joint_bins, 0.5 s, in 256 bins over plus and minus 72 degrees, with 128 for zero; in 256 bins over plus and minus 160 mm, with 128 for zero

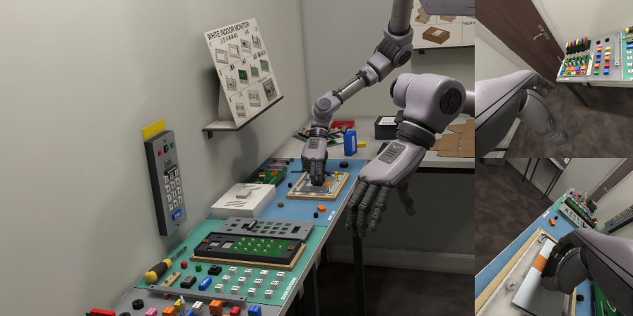R joints -22 32 88 71 -44 -71, 278 -392 35, 3 -1 -100, 69 73 2, 41, tips 15 19 124, 23 75 125, 5 75 125, -12 42 56, -28 39 51. L joints 22 23 85 23 -71 -2, 592 425 283, 0 0 -100, -100 0 0, 96, tips 15 12 123, 26 -105 124, 5 -106 125, -16 -106 122, -40 -102 103. Torso joints 734. Base. Camera 1113 1197 706, -31 -90 -30, -93 36 -11

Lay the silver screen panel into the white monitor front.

129 127 126 130 129 125 70 128 128 128 128 128 128 128 128 128 128 128 128 128 128 128 128 128 128 128 128 128 255 128 128 128 128 128 128 128 128 128 128 128 128 128 128 128 128 128 128 128
